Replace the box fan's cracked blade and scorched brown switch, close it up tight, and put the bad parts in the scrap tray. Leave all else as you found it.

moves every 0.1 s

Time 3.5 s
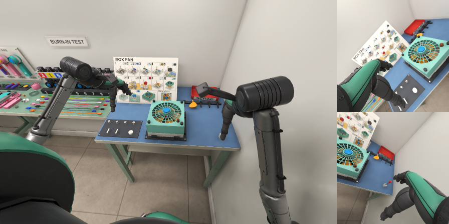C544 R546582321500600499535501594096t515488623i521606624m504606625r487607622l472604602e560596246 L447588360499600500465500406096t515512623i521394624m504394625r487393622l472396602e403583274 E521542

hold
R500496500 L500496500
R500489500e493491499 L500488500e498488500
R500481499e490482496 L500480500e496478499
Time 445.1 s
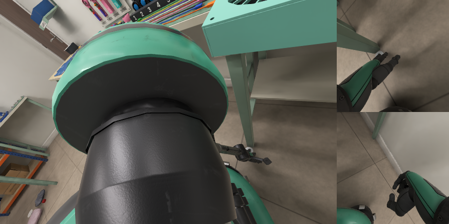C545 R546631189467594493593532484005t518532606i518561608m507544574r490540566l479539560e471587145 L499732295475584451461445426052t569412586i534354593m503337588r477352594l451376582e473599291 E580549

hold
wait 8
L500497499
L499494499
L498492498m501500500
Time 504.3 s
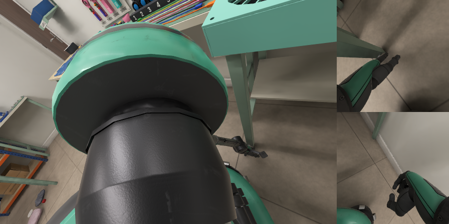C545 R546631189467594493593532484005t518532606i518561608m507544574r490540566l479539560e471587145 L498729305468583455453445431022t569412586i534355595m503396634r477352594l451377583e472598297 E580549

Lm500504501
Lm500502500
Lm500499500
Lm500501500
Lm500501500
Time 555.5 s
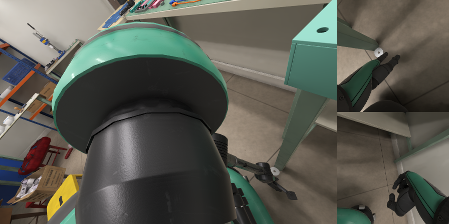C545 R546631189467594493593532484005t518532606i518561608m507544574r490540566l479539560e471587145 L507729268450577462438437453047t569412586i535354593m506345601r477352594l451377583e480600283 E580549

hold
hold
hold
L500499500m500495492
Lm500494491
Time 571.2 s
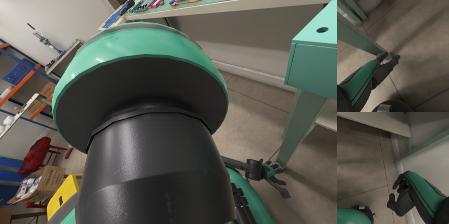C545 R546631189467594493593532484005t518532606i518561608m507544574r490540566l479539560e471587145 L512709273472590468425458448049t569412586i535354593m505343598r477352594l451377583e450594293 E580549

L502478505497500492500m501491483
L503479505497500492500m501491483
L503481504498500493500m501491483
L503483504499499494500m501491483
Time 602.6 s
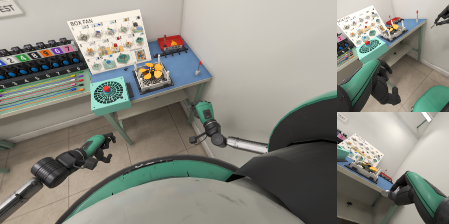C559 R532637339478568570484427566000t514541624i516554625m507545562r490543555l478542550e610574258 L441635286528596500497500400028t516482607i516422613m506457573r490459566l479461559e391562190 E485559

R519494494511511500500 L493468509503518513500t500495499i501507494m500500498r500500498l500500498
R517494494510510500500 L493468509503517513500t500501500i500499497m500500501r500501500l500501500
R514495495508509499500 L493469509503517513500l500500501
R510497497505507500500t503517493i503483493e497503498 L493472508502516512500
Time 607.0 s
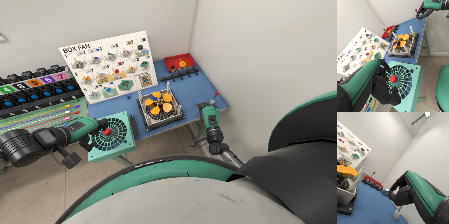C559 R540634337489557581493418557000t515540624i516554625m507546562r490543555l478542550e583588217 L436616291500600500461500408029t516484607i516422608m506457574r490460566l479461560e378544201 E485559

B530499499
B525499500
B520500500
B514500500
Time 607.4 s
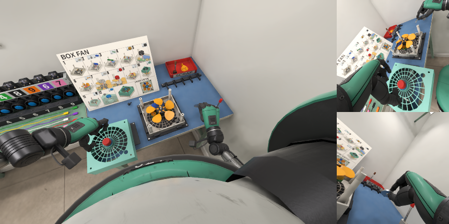C559 R540635337489557581493418557000t516540624i516554625m507546562r490543555l478542550e582588218 L436616291500600500461500408029t516484607i516422608m506457574r490460566l479461560e378544202 E485559

B507500499
hold
Rt501508498
hold
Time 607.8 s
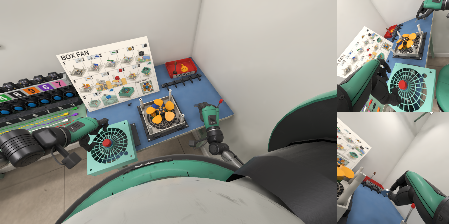C559 R540634337489557581493418557000t515540624i516554625m507546562r490543555l478542550e582588219 L436616292500600500461500408029t516484607i516422608m506457574r490460566l479461560e378544204 E485559

hold
hold
hold
hold
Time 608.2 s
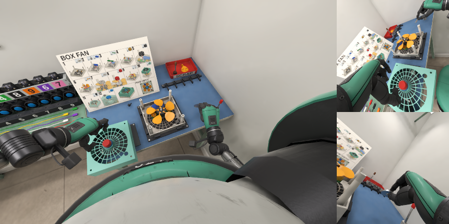C559 R540634337489557581493418557000t515540624i516554625m507546562r490543555l478542550e582588219 L436616291500600500461500408029t516484607i516422608m506457574r490460566l479461560e378544203 E485559

hold
R498506508
R496514517
R495518522500501500500
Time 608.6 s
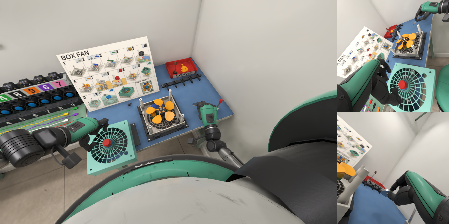C559 R539638342489557581493418557000t515540624i516554625m507546562r490543555l478542550e581590223 L436616292500600500461500408029t516484607i516422608m506457574r490460566l479461560e378544204 E485559

R495519521t501510497i501491497
R496517514t501512496i502489496
R499514507t502513495i503486495
R500512502t502511496i502488495
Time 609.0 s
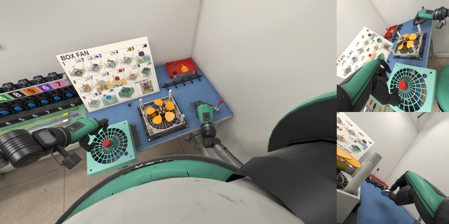C559 R537645347490557581493418557000t515541624i518554626m507546562r490543555l478542550e578594231 L436616291500600500461500408029t516484607i516422608m506457574r490460566l479461560e378544204 E485559

R501511500t501507498i501491497
R501507500
hold
Rt502509497
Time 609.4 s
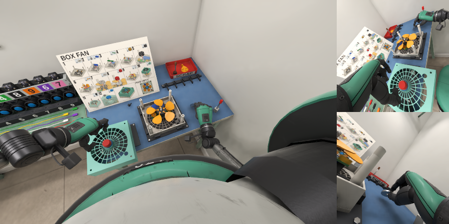C559 R537648347489557581493418557000t515540624i517554626m507545562r490543555l478542550e578595232 L436616291500600500461500408029t516484607i516422608m506457574r490460566l479461560e378544204 E485559

hold
hold
R500501500
R500503500
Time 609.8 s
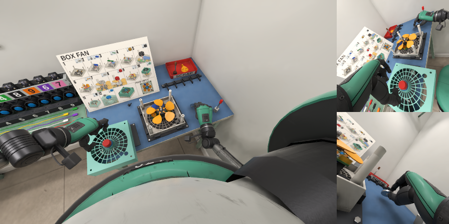C559 R537648347489557581493418557000t515540624i517554626m507545562r490543555l478542550e578595233 L436616291500600500461500408029t516484607i516422608m506457574r490460566l479461560e378544204 E485559

R500504500
R500505500
R500504500
R500504500
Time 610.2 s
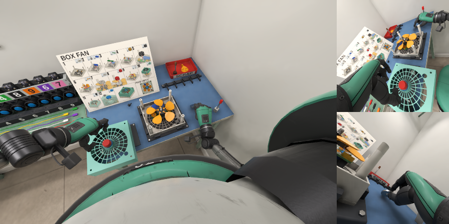C559 R537650347489557581493418557000t515540624i517554626m507545562r490543555l478542550e577595234 L436616291500600500461500408029t516484607i516422608m506457574r490460566l479461560e378544204 E485559

R500503500
R500503500
hold
R500501500500501499500
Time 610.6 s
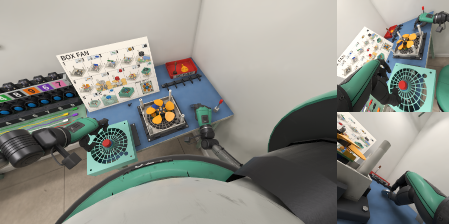C559 R537651347490557581493418557000t515540624i517554626m507545562r490543555l478542550e577595234 L436616291500600500461500408029t516484607i516422608m506457574r490460566l479461560e378544204 E485559

hold
hold
hold
Rt501504499i501496499
Rt499500500i500499500
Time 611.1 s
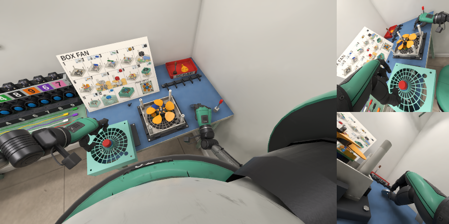C559 R537651347491557581493418557000t515539624i517555626m507545562r490543555l478542550e576595234 L436616291500600500461500408029t516484607i516422608m506457574r490460566l479461560e378544204 E485559

Rt500499500i500501500
Rt500499500i500501500
Rt501498500i500502500
Rt500497500i499503500
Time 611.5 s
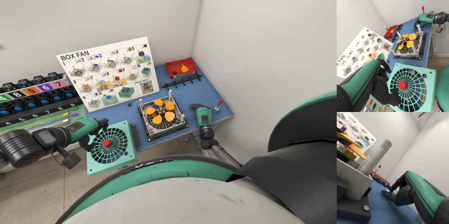C559 R537651347491557581493418557000t515537625i517556626m507546562r490543555l478542550e576595234 L436616291500600500461500408029t516484607i516422608m506457574r490460566l479461560e378544204 E485559

Rt500494500i499507500m500498503r500499504l500498503
Rm500499503l500499503
Rm500500505r500498507l501498506
Rm500500504r500499504l501499503
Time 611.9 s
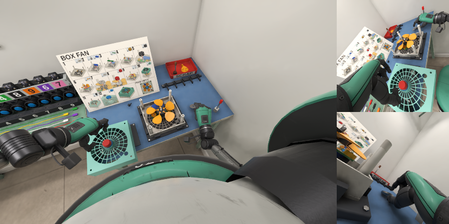C559 R537651347491557581493418557007t515532625i516563626m507544567r490541561l478540555e576595234 L436616291500600500461500408029t516484607i516422608m506457574r490460566l479461560e378544204 E485559

Rm500497505
Rm499498504r500500502l500500502
Rm499499504
Rr500500502
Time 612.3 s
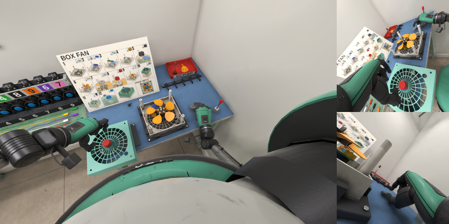C559 R537651347491557581493418557006t515531625i516563626m506542572r490541564l478540558e576595234 L436616291500600500461500408029t516484607i516422608m506457574r490460566l479461560e378544204 E485559

Rm500501502r500500502l500500502
hold
R500499499m500501501
R500498496
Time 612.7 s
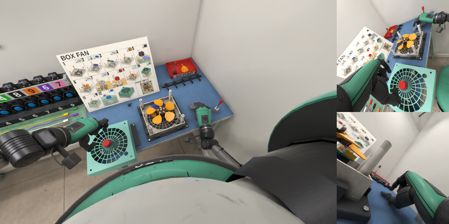C559 R537651346491557581493418557007t515531625i516563626m506543574r490541566l478540559e577595234 L436616291500600500461500408029t516484607i516422608m506457574r490460566l479461560e378544204 E485559

R501497493
R501497491
R501497490l501499500
R501496489
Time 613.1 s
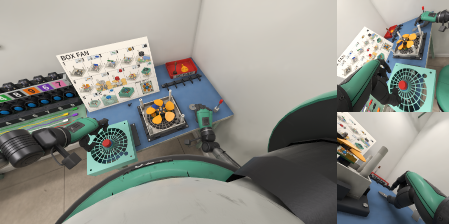C559 R538650342491557581493418557007t515531625i516563626m506543574r490541566l479539560e577594231 L436616291500600500461500408029t516484607i516422608m506457574r490460566l479461560e378544204 E485559

R501496489
R501497489
R501498491
hold
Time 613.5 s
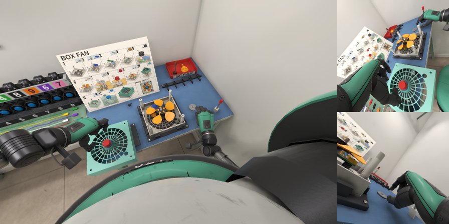C559 R538649338491557581493418557007t515531625i516563626m506543574r490541566l479539559e579593227 L436616291500600500461500408029t516484607i516422608m506457574r490460566l479461560e378544204 E485559

hold
R500499500
hold
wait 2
Re498500499
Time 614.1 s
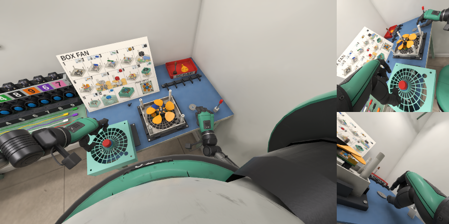C559 R538649338491557582493418557007t515531625i516563626m506543574r490541566l479539559e579592226 L436616291500600500461500408029t516484607i516422608m506457574r490460566l479461560e378544204 E485559

Re487502493
Re478503488
R499500499500499501500e475503488
Re475502490
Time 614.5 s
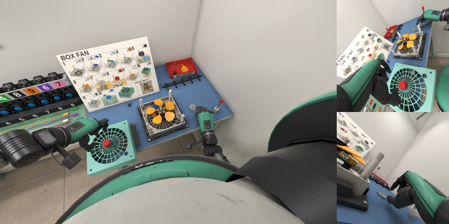C559 R538648338490557581493418557007t515531625i516563626m506543574r490541566l479539559e571593223 L436616291500600500461500408029t516484607i516422608m506457574r490460566l479461560e378544204 E485559

R500500500500500500500e475502492
Re475501493
Re475501494
R500499500499500500500e476500495
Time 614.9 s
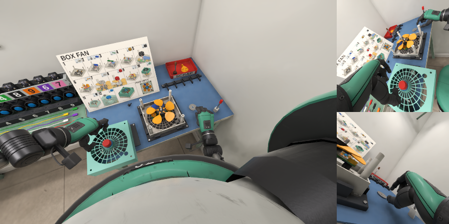C559 R538649338490558581493418557007t515531625i516563626m506543574r490541566l479539559e560594219 L436616291500600500461500408029t516484607i516422608m506457574r490460566l479461560e378544204 E485559

R499497503494500500500e482498494
R498495507487501499500
R498493511481502498500
R497491513477502498500
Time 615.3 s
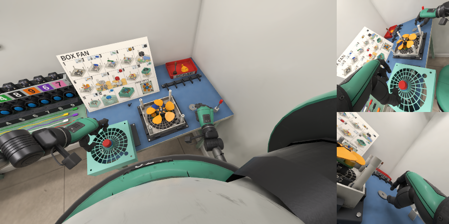C559 R538647341493574567493432573007t515531625i516563626m506543574r490541566l479539559e555593217 L436616291500600500461500408029t516484607i516422608m506457574r490460566l479461560e378544204 E485559

R497490514475501499500
R497491514474501499500e507507516
R497492514474502498500e516511526
R499493514475502497500e518512535
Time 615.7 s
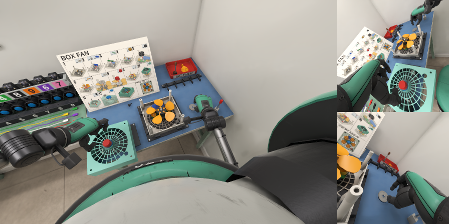C559 R537644346497593536494464593007t515531625i516563626m506543574r490541566l479539559e558596224 L436616291500600500461500408029t516484607i516422608m506457574r490460566l479461560e378544204 E485559

R499493514475502498500e520511544
R498493514475502498500e522508550
R499494511479502498500e521504547
R500496508485501499500e517501537
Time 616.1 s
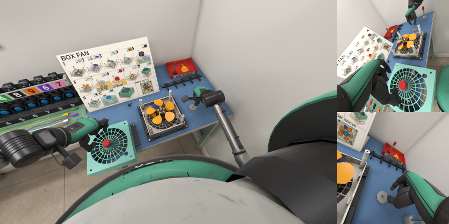C559 R537642350500600505496495600007t515531625i516563626m506543574r490541566l479539559e566599243 L436616291500600500461500408029t516484607i516422608m506457574r490460566l479461560e378544203 E485559

R500498504492500499500e509500520
R500499501497500500500e503500507
hold
hold
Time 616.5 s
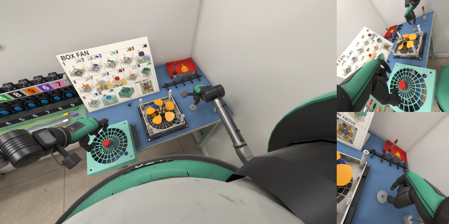C559 R537642351500600500497500600007t515531625i516563626m506543574r490541566l479539559e569599248 L436616291500600500461500408029t516484607i516422608m506457574r490460566l479461560e378544204 E485559

hold
Rt500495501i499506501
Rt499482502i498520502
Rt500468501i499533500
Rt500464497i500534496
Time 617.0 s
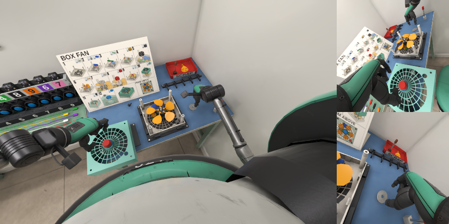C559 R537642351500600500497500600035t514514627i514584628m506543574r490541566l479539559e569599248 L436616291500600500461500408029t516484607i516422608m506457574r490460566l479461560e378544204 E485559

Rt501474496
hold
Rt500495499
hold
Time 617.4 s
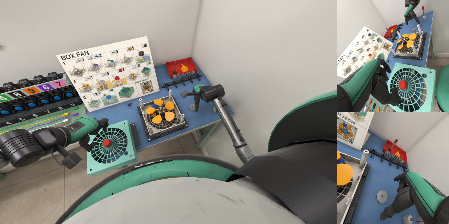C559 R537642351500600500497500600070t515488623i515602625m506543574r490541566l479539559e569599248 L436616291500600500461500408029t516484607i516422608m506457574r490460566l479461560e378544204 E485559

hold
Rt500503501i500497501e504499501
Rt500508501i500492500
Rt500513501i500489500e505499502
R501500500500501500500t500513499i500490496
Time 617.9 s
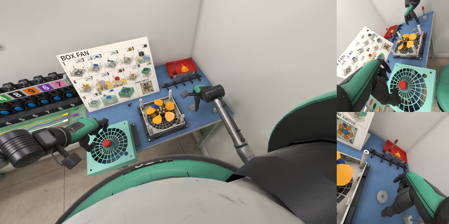C559 R537642351500600500497500600057t515496624i515593626m506543574r490541566l479539559e570599249 L436616291500600500461500408029t516484607i516422608m506457574r490460566l479461560e378544204 E485559

Rt500511495i500490489
Rt500511488i500495492
Rt500504494i500497493
R500501500t499502494i500498495
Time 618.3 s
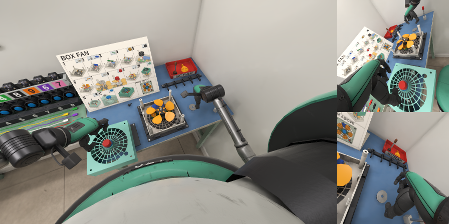C559 R537642351500600500497500600038t515511615i515583616m506543574r490541566l479539559e570599249 L436616291500600500461500408029t516484607i516422608m506457574r490460566l479461560e378544204 E485559

R500507500t499502499i500498500e507498502
R500514500500499500500t500508497i501494500m500500498r500500499l500501499e508498502
R500517500t500502499i500498499m500501500r500499500l500501500e503499501
R500517500t501505499i501494497m500500499r500500499l500500499
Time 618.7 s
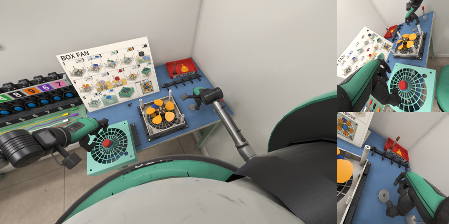C559 R537647351500600500496500600031t515515613i516578614m506544573r490540565l479539559e572598249 L436616291500600500461500408029t516484607i516422608m506457574r490460566l479461560e378544204 E485559

R500517500t501509499i501491497m500500497r500500497l500500497
R500515500t501511498i501490497
R500509500t500494498i499507500m500500502r500500502l500500502
R500503500r500500502l500500502
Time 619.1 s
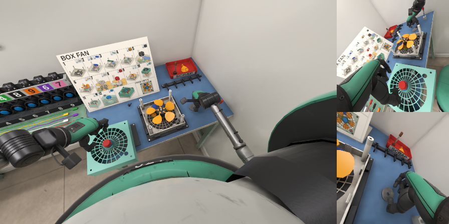C559 R537653351500600500496500600021t516522611i516571611m506544571r490540563l479539557e571599249 L436616291500600500461500408029t516484607i516422608m506457574r490460566l479461560e378544204 E485559

Rr500500502
Rr500500501l500500501
hold
hold
R500501499t500502499i500499499
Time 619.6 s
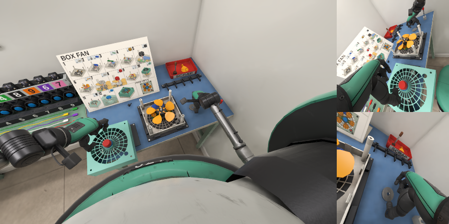C559 R537653351500600500496500600035t515512611i515581612m506544574r490540566l479539559e571599249 L436616291500600500461500408029t516484607i516422608m506457574r490460566l479461560e378544204 E485559

R500503498t500504499i501496499m500500499r500500499l500500499
R499504498t500502497i500498497m500500501r499500500l501500500
R499504498t500501500i500498500m501500500
R499504499t500506500i501495499m500500498r500500498l500500498
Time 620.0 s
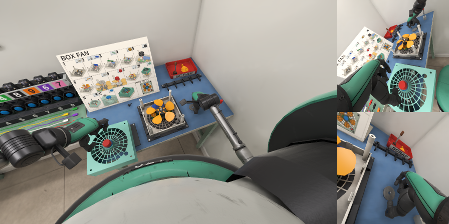C559 R536654350500600500496500600030t516515609i516578610m506544574r490540566l479539559e571599248 L436616291500600500461500408029t516484607i516422608m506457574r490460566l479461560e378544204 E485559

R500505499t500501500i500500499m499500500r500500501l500500501
R500504500t500504498i500497498m500500499r500500499l500500499
R500503500t501498497i500502498m500500501r500500501l500500501
hold
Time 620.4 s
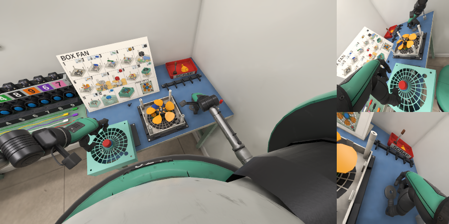C559 R536656350500600500496500600026t516519608i516575608m506544573r490540565l479539559e571599248 L436616291500600500461500408029t516484607i516422608m506457574r490460566l479461560e378544204 E485559

R500500500m500500501r500500501
Rt500499500i500501500
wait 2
R500501500
R500503500
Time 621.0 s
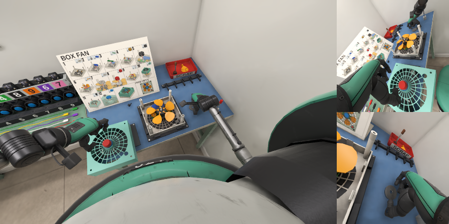C559 R536657350500600500496500600029t516516607i516577607m506544574r490540566l478539559e571599248 L436616291500600500461500408029t516484607i516422608m506457574r490460566l479461560e378544204 E485559

R500504500
R500504500
R500504500
hold
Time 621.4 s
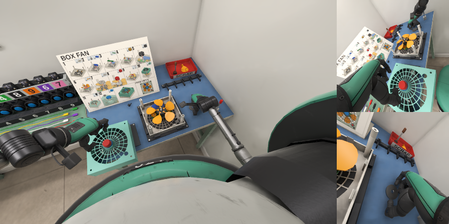C559 R536658350500600500496500600029t516516607i516577607m506544574r490540566l478539559e570599248 L436616291500600500461500408029t516484607i516422608m506457574r490460566l479461560e378544204 E485559

R500501500
R500501500
R500502500
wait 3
Rt500505500i500495500
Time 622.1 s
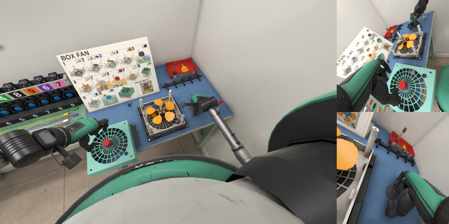C559 R536659350500600500496500600029t516517607i516577607m506544574r490540566l478539559e570599249 L436616291500600500461500408029t516484607i516422608m506457574r490460566l479461560e378544204 E485559

hold
Ri501495500
Rt501500500i500500501
Rt500501500i500498500
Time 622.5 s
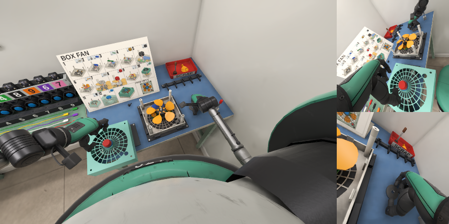C559 R536659350500600500496500600024t516520606i517573608m506544574r490540566l478539559e570599249 L436616291500600500461500408029t516484607i516422608m506457574r490460566l479461560e378544204 E485559

Rt500503499i500497499m500500497r500500498l501500498
Rr500500497
R501502500t501504499i501495499m500500497r500500497l501500497
Rm500500497r500500497
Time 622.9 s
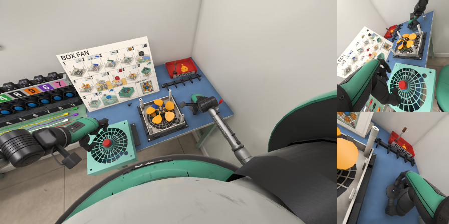C559 R536659350500600500496500600023t516520606i517573607m506544571r490540563l479539557e570599249 L436616292500600500461500408029t516484607i516422608m506457574r490460566l479461560e378544204 E485559

Rm500500497l500500498
Rt500504499m500500497r500501498l500501498
R500501500
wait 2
R500502500
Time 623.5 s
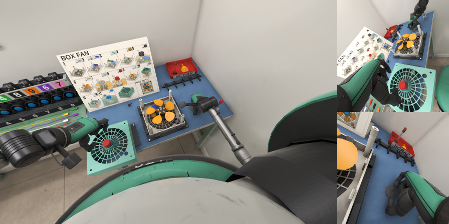C559 R536659350500600501496499600023t516520607i517572607m506544567r490541561l479540555e570599249 L436616291500600500461500408029t516484607i516422608m506457574r490460566l479461560e378544204 E485559

hold
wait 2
R500499500
R500497500
R500495500
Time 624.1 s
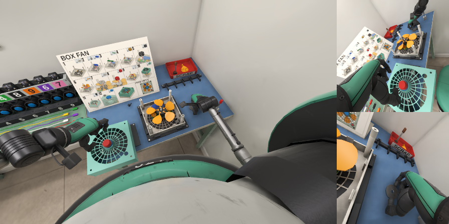C559 R536658350500600500496500600023t516520606i517572608m506544567r490541561l479540555e570599248 L436616291500600500461500408029t516484607i516422608m506457574r490460566l479461560e378544204 E485559

R500492499t500505499i500495498m500500499r500501498l500500499
R500490499t500506499i501493498m500501498l500501498
R500490500
R500489500t500507498i501492498m500501498r500501498l500501498
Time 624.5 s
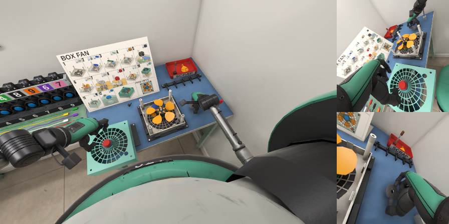C559 R536654350500600500496500600023t516520607i517572608m506545565r490542559l478541553e571599248 L436616291500600500461500408029t516484607i516422608m506457574r490460566l479461560e378544204 E485559

R500487500
R500487500
R500490500m500500498r499501498l500500499
R500495500
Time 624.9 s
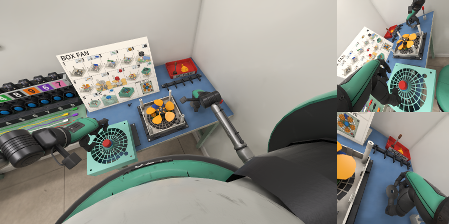C559 R536649350500600500497500600023t516520607i517572608m506545563r490543556l478542551e571599248 L436616291500600500461500408029t516484607i516422608m506457574r490460566l479461560e378544204 E485559

hold
hold
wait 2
R499485499
R496470499
